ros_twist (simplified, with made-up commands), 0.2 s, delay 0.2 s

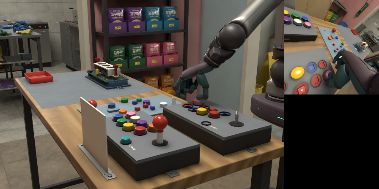R 514 56 54, 1 1 -100, 69 -72 0, 20, tips 16 22 105, 17 72 108, 6 44 74, -10 40 66, -22 39 60. Camera 1038 922 363, -36 -89 -28, -92 38 -1

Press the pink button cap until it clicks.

twist: {linear: {x: 0.000, y: -0.001, z: 0.000}, angular: {x: 0.00, y: -0.01, z: 0.00}}
gripper: {position: 0.021}
thumb: {thumb_x: -0.001, thumb_y: -0.002, thumb_z: 0.007}
index: {index_x: 0.000, index_y: 0.000, index_z: 0.000}
middle: {middle_x: 0.000, middle_y: 0.000, middle_z: 0.000}
ring: {ring_x: 0.000, ring_y: 0.000, ring_z: 0.000}
little: {little_x: 0.000, little_y: 0.000, little_z: 0.000}
